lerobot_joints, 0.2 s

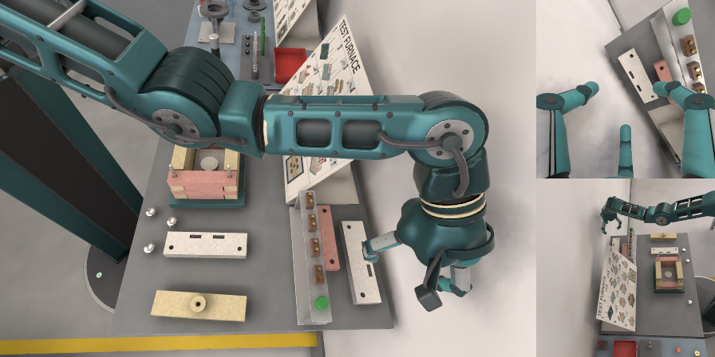R joints -22 58 45 -28 -69 -130, 698 202 194, 10 7 -99, -91 41 -7, 86, tips 0 -51 153, 45 26 152, -44 26 153. Torso joints 687. Base. Camera 564 -36 605, -26 47 -85, 83 56 5
{"j1.pos": -22.1, "j2.pos": 58.4, "j3.pos": 44.9, "j4.pos": -28.4, "j5.pos": -69.1, "j6.pos": -129.6, "grip.pos": 58, "thumb_x.pos": 0.0, "thumb_y.pos": -51.0, "thumb_z.pos": 152.6, "index_x.pos": 44.6, "index_y.pos": 25.7, "index_z.pos": 152.4, "middle_x.pos": -44.4, "middle_y.pos": 25.6, "middle_z.pos": 152.6, "t1.pos": 687.2, "forward.pos": 0.0, "left.pos": 0.0, "turn_left.pos": 0.0}

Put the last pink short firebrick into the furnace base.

{"j1.pos": -22.1, "j2.pos": 58.5, "j3.pos": 45.2, "j4.pos": -28.3, "j5.pos": -69.5, "j6.pos": -129.8, "grip.pos": 59, "thumb_x.pos": 0.0, "thumb_y.pos": -51.2, "thumb_z.pos": 152.6, "index_x.pos": 44.8, "index_y.pos": 25.9, "index_z.pos": 152.5, "middle_x.pos": -45.0, "middle_y.pos": 26.0, "middle_z.pos": 152.5, "t1.pos": 660.6, "forward.pos": 0.2, "left.pos": 0.0, "turn_left.pos": 0.0}
